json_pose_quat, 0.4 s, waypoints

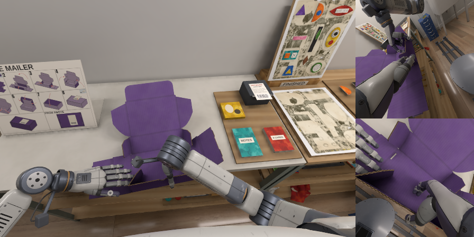R 342 0 881, -40 -4 -92, 91 9 -40, 62, tips 15 8 124, 23 84 124, 6 85 125, -10 41 65, -21 39 58. L 319 233 862, 3 -14 -99, -18 97 -14, 28, tips 56 -104 74, 26 -141 99, 4 -153 102, -18 -145 97, -40 -123 85. Base. Head -6 52. Camera 124 -6 1502, 61 -6 -79, -10 -100 0
{"right": {"position": [0.342, 0.000, 0.881], "rotation": [0.138, -0.658, -0.725, 0.151], "gripper": 0.062, "thumb": [0.015, 0.008, 0.124], "index": [0.023, 0.084, 0.124], "middle": [0.006, 0.085, 0.125], "ring": [-0.010, 0.041, 0.065], "little": [-0.021, 0.039, 0.058]}, "left": {"position": [0.319, 0.233, 0.862], "rotation": [0.007, -0.091, 0.993, -0.069], "gripper": 0.028, "thumb": [0.056, -0.104, 0.074], "index": [0.026, -0.141, 0.099], "middle": [0.004, -0.153, 0.102], "ring": [-0.018, -0.145, 0.097], "little": [-0.040, -0.123, 0.085]}, "base": [0.000, 0.000, 0.000], "head": [-0.099, 0.906]}

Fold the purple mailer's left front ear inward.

{"right": {"position": [0.337, -0.001, 0.874], "rotation": [0.146, -0.656, -0.723, 0.162], "gripper": 0.063, "thumb": [0.015, 0.007, 0.124], "index": [0.023, 0.085, 0.125], "middle": [0.007, 0.086, 0.125], "ring": [-0.010, 0.041, 0.064]}, "left": {"position": [0.330, 0.217, 0.867], "rotation": [-0.001, -0.024, 0.998, -0.054], "gripper": 0.030, "index": [0.027, -0.144, 0.097], "ring": [-0.018, -0.146, 0.096]}}
